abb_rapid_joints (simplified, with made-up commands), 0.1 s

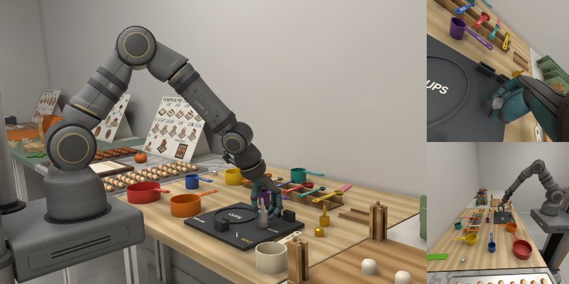R joints 13 33 -17 111 42 17 -42, 463 -184 47, -20 9 -98, 91 -35 -22, 20, tips 12 22 104, 18 54 105, 3 56 105. Torso joints 592. Base. Camera -263 -960 444, 59 79 -19, 79 -61 -6
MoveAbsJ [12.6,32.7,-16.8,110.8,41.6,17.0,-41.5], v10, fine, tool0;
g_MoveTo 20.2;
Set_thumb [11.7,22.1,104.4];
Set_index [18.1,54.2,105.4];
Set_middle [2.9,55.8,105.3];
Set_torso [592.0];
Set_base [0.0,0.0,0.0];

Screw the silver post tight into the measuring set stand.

MoveAbsJ [12.2,32.7,-17.0,110.8,41.3,17.1,-41.4], v20, fine, tool0;
g_MoveTo 22.5;
Set_thumb [11.7,20.7,104.6];
Set_index [18.1,55.4,105.5];
Set_middle [3.0,56.9,105.4];
Set_base [-0.1,0.1,0.0];
